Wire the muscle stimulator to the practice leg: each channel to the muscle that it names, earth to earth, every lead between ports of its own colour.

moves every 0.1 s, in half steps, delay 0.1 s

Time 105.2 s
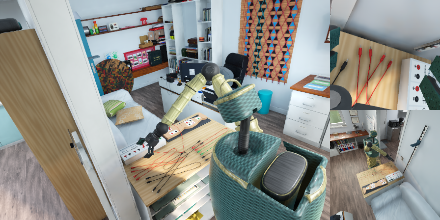C529 R437715501429569486449464578112e566595533

R552556472527418497500
R564562478526416494500e491516511
R577564485525416491500e491518513
R591568497524416490500e491518513
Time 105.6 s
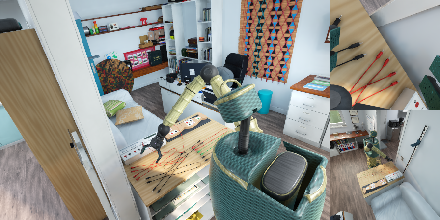C529 R450727496448576462415455526112e564599537

R604570510522414489500e491516513
R614570522521414487500e489518512
R619564536520414481500e488518509
R623558550517416477500e488518509
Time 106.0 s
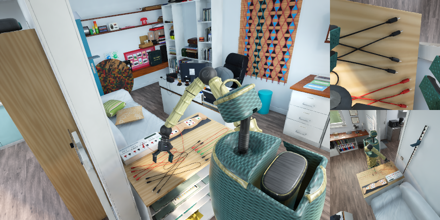C529 R473742499483586452415462463112e563603541

R626552562515418476500e486518508
R626544574513418473500e486516508
R625534585510422469500e484518507
R618524592509426466500e485518506
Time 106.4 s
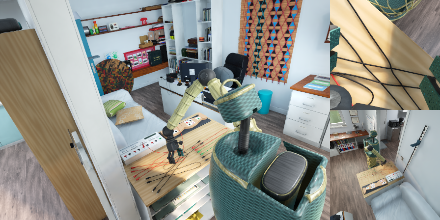C529 R500752514525590464449480416112e562607544

R612512599509430464500e485516506
R603502603507434463500e486516504
R593494604506438460500e486516504
R583486603506444460500e486516504
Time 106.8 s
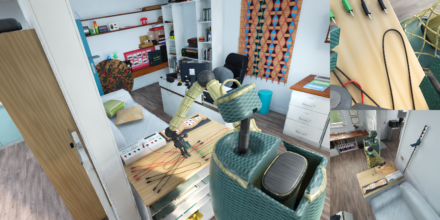C529 R523754535559580489493491401112e561611546

R571480599510452462500e487512502
R562476591510456465500e489510503
R553476582511460467500e490508501
R545476575512466470500e493506501
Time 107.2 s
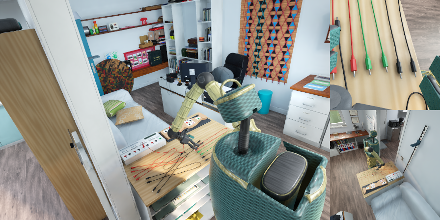C529 R538750556577561516526494404112e560614548

R538478569514470475500e495506502
R529480559513474480500e497504501
R527482551512476482500e497502501
R522486544512478486500e497502501
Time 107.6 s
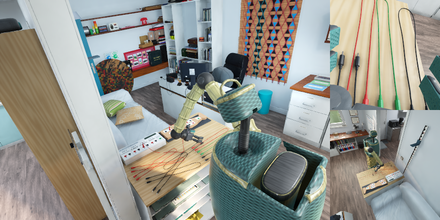C529 R546745570581546537544496410112e560615549

R517486539512480491500e500500500
R514488533509484491500e500500500
R511490526508486493500e500500500
R508492523507488495500e500502500
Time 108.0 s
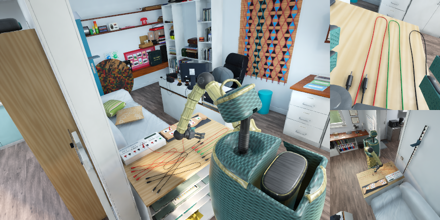C529 R550743578578536551556498417112e560615549

R506494517507490495500e500502500
R506494515505492496500
R503496511504494497500
hold
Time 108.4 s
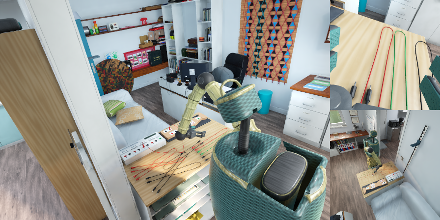C529 R551741582575532558561499421112e560615549

R500498500
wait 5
R499500497
hold
hold
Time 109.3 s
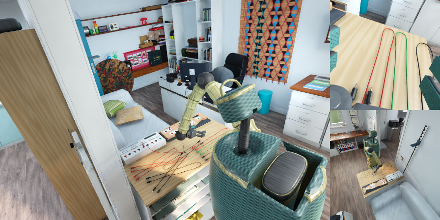C529 R551741583575531559562500421112e560614549

hold
R501516498500498500460e497514510
R501536498500498500460e487530516
R502564501500500500460e472552521
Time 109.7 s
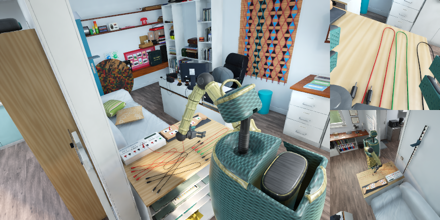C529 R551744582574531559562500422107e560616549

R499582502500500500460e464568524
R500584500500500500470e465570522
R501572498e472564519
R501550498
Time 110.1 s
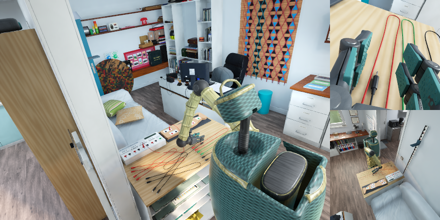C529 R551760583575531559562500422043e553629554

R500530500
R500512500
hold
hold
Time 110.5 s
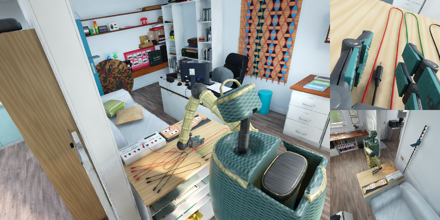C529 R551766583575531559562500422044e550635556

hold
R503510499501500498480
R506522501501502498500
R504528500e498530512
R502528501e497526510
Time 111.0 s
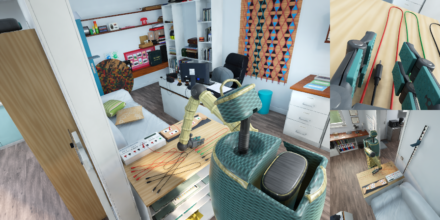C529 R552768583575530559562500421025e549637556

R501524498
R498516499
R498506499
hold
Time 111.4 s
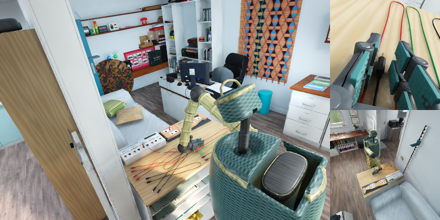C529 R552773583575530559561500421023e547642557

hold
hold
hold
hold
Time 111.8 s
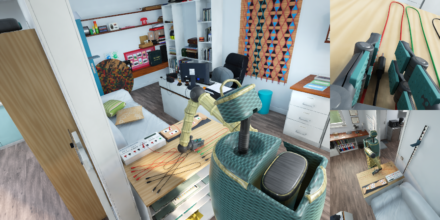C529 R553773583575529559561500421023e547642557

R498500499
R498496499497500501477
R498496499
R498496499
hold
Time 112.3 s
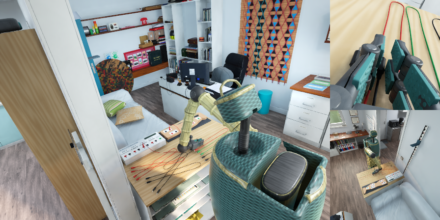C529 R552773583575530559561500421011e547641557

hold
hold
hold
hold
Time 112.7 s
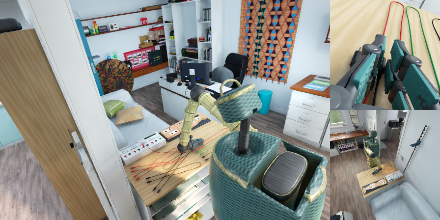C529 R552772583575530558561500421011e548641557

hold
R498480499500498500500
R496458495500496500500e514462492
R488428489500492500500e520438481
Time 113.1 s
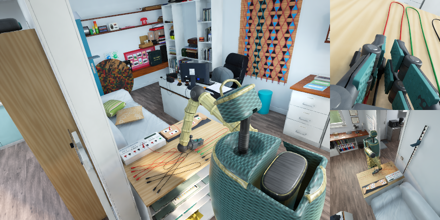C529 R552771583575530559562500421011e548640556

R478408481500490500500e519422469
R466400474500490500500e514414458
R458404468500488500500e508420452
R451410464501488498500e505428450
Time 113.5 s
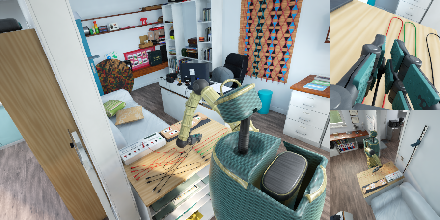C529 R548753579570531564567500426011e552623550

R448412462501488498500e503434449
R444416460500490500500e503438449
R441416458500488500500e503440449
R442418456500488500500e504446447
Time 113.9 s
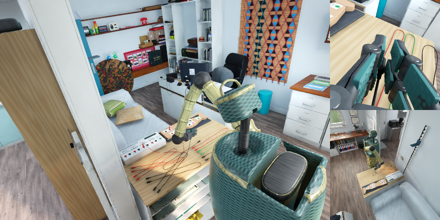C529 R536734571564531570574500433011e553608539

R442420456500488500500e504448447
R439420457500488500500e506452448
R441420458500488500500e507454449
R441420458500488500500e510456448
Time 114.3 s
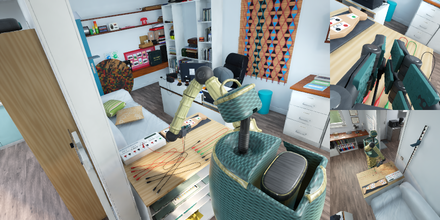C529 R523716561557532576580500440011e555597528

R441418458500488500500e512458449
R443416459500488500500e514460450
R444414460500488500500e514462453
R446414461500488500500e518464455
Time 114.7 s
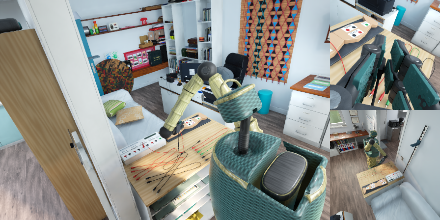C529 R510698552550532580585500447011e558587517

R448414462500488500500e520468456
R450412463500488500500e521468457
R450410466502488501500e522470460
R452406467502488501500e523470462
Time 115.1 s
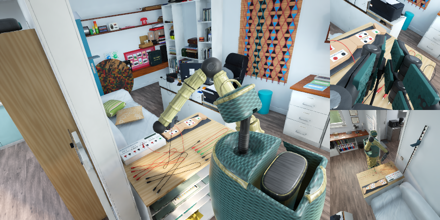C529 R499679544543533584589500455011e562579508

R456406469501488498500e526472464
R459402471500488500500e530474466
R462402474500488500500e534476468
R465400476500486500500e534476471
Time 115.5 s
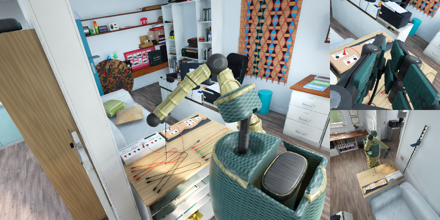C529 R489659537535533588593500463011e568573500

R469400478502486501500e533478473
R472396480502488501500e534480475
R476394482500488500500e535482478
R480394487501488498500e536482481
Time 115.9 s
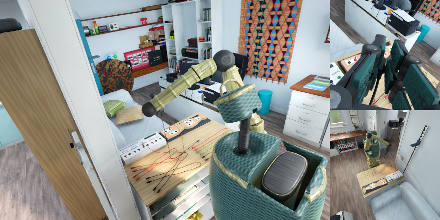C529 R482636532527533591596500472011e576569494

R483394489500488500500e536484484
R486392492500488500500e538486485
R489390494502486501500e537486486
R495392497502486501500e538488489
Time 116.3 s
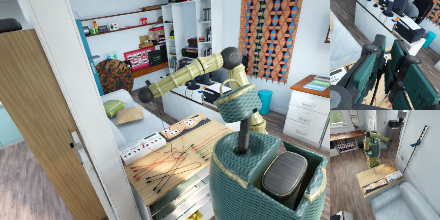C529 R478613530519534592598500480011e583565491

R498392499500488500500e536490492
R503390504500488500500e537492495
R506390506502488501500e537492495
R510392508503488499500e535494499
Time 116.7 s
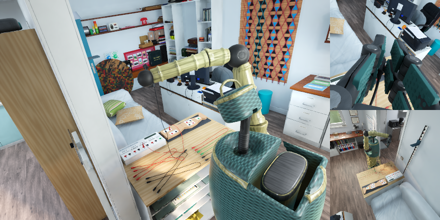C529 R477589530510534593599500490011e591563489

R513392509503486499500e534494500
R516392513500486500500e534496500
R518394517500488500500e530496503
R523394520502488501500e528498504
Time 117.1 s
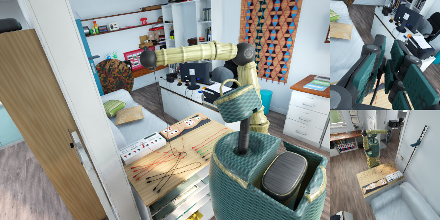C529 R480566532501534594600499499011e598562489

R525396521502488501500e528498504
R526408519502488501500e524500506
R523420517502488501500e521500507
R515446515500490500500
